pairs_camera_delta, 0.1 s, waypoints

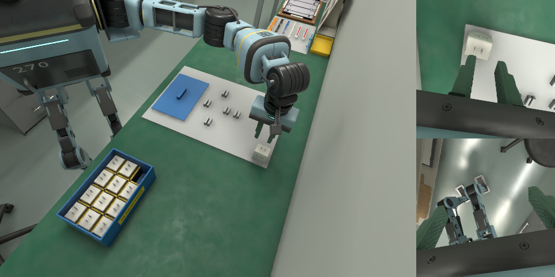R -697 -75 534, -5 59 81, -98 12 -15, 110. L 162 -7 708, -6 59 81, -90 -38 21, 27. Base. Camera 682, 5 -59 -81

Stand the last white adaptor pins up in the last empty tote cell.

R: position x=+0 y=+0 z=+0 rotation rx=+0.0 ry=-0.5 rz=-0.3 | L: position x=+13 y=-3 z=+4 rotation rx=-0.2 ry=+1.8 rz=+1.5 | base forward=+0 left=+0 turn_left=+0.0
